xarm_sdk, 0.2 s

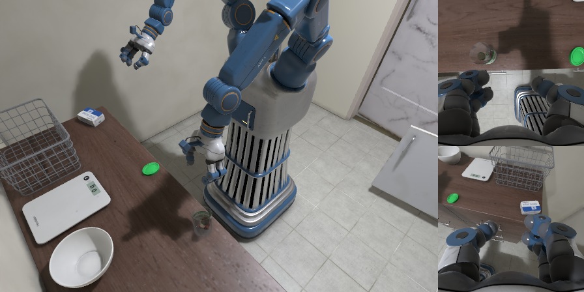R 469 -313 224, 80 14 -58, 19 -98 2, 36, tips 0 -30 116, 15 28 117, -16 28 117. L 591 250 171, 36 1 -93, 2 -100 0, 56, tips 0 40 111, 15 -39 112, -15 -39 112. Camera 873 632 736, -48 -52 -71, -74 67 1
right.set_servo_cartesian([469.2, -312.9, 223.9, 178.3, -54.7, 12.1])
right.set_gripper_position(266)
right.move_thumb(0.0, -30.3, 115.9)
right.move_index(15.1, 28.2, 117.0)
right.move_middle(-15.8, 28.1, 116.9)
left.set_servo_cartesian([591.2, 249.8, 170.7, -179.7, -21.3, 0.8])
left.set_gripper_position(417)
left.move_thumb(0.0, 40.3, 110.6)
left.move_index(15.2, -38.6, 112.2)
left.move_middle(-15.3, -38.5, 112.1)

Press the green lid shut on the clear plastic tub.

right.set_servo_cartesian([467.1, -320.2, 224.9, 178.2, -54.7, 12.2])
right.set_gripper_position(263)
right.move_thumb(0.0, -30.6, 115.9)
right.move_index(15.0, 28.2, 116.9)
right.move_middle(-15.8, 28.2, 116.9)
left.set_servo_cartesian([603.9, 190.9, 145.7, -179.2, -16.3, 1.5])
left.set_gripper_position(419)
left.move_thumb(0.0, 39.8, 110.0)
left.move_index(15.2, -38.7, 111.6)
left.move_middle(-15.3, -39.4, 112.1)
